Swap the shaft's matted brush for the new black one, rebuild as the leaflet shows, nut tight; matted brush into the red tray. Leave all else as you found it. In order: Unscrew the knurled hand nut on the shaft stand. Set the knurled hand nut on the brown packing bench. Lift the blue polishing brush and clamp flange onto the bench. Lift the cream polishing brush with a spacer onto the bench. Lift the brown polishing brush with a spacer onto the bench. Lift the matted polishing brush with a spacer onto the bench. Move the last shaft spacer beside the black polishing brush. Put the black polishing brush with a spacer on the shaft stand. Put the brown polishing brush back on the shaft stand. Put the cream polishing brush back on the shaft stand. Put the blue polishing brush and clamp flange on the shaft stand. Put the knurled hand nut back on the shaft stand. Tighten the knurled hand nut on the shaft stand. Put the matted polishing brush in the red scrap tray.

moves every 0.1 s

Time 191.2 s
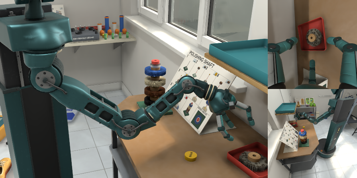C523 R595648498555582483422558524089t500447652i546526653m454526652e495648504

hold
R500499500
hold
hold
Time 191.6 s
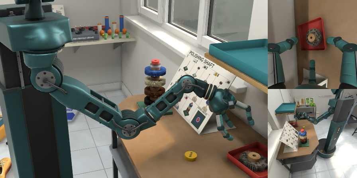C523 R595648498555582483422557524089t500447652i546526653m454526652e495648504

hold
hold
hold
hold
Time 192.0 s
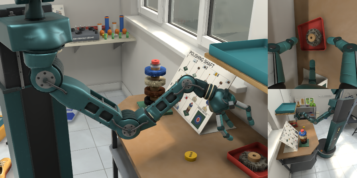C523 R595648498555582483422557524089t500447652i546526653m454526652e495648504

hold
hold
hold
hold
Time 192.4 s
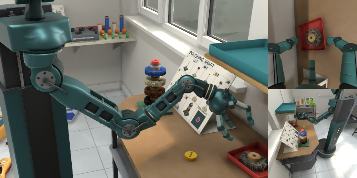C523 R595648498555582483422557524089t500447652i546526653m454526652e495648504

hold
hold
hold
hold
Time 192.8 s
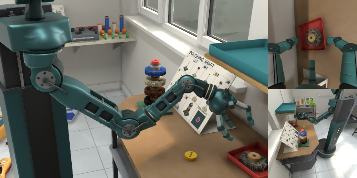C523 R595648498555582483422557524089t500447652i546526653m454526652e495648504

done
